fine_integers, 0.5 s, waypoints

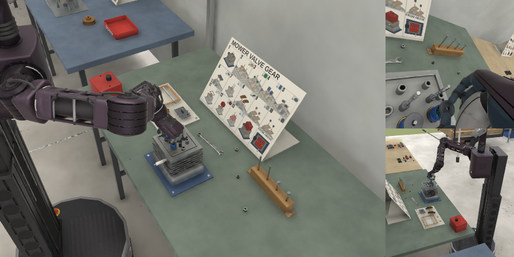R 463 -161 173, -5 6 -100, 80 -60 -8, 9, tips 14 24 90, 15 53 91, 5 38 53, -9 36 47, -19 35 43. Base. Camera 289 -1008 1080, 19 69 -70, 96 -26 1
46258,-16120,17320,-27423,-13649,313,912,1449,2383,9048,1492,5335,9140,540,3773,5282,-886,3552,4692,-1852,3487,4257,0,0,0

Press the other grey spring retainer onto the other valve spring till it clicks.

46260,-16164,16476,-27430,-13646,330,0,1466,2830,8797,1574,4818,8924,541,3775,5275,-904,3571,4677,-1823,3485,4248,2,0,0
